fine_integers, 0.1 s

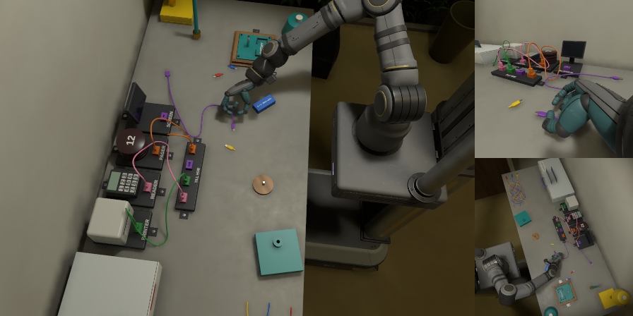R 479 -21 31, -5 71 -71, 100 7 0, 6, tips 14 26 91, 15 53 92, 6 36 63. Base. Camera 437 622 1047, 2 -44 -90, -99 -12 4
47878,-2081,3149,-16924,-18104,-7009,580,1412,2624,9052,1524,5294,9200,566,3634,6269,0,0,0

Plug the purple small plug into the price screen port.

47977,-829,2484,-16656,-18296,-6903,603,1424,2621,9053,1522,5285,9204,565,3636,6282,1,6,1
